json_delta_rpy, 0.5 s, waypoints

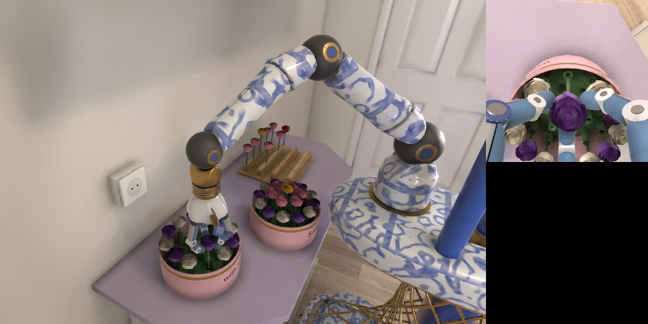R 426 392 178, 0 0 -100, 93 37 0, 29, tips 0 -22 147, 20 12 146, -18 10 146. Base. Camera 96 815 725, 43 -74 -52, -86 -51 3

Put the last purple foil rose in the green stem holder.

{"arm": {"position": {"x": -1.6, "y": 2.0, "z": -56.6}, "rotation": {"roll": 0.3, "pitch": -0.1, "yaw": 0.0}, "grip": 0.10, "thumb": {"thumb_x": 0.0, "thumb_y": 2.0, "thumb_z": -1.0}, "index": {"index_x": -1.8, "index_y": -1.4, "index_z": -0.3}, "middle": {"middle_x": 2.0, "middle_y": -0.6, "middle_z": -0.3}}, "base": {"forward": 0.0, "left": 0.1, "turn_left": 0.0}}
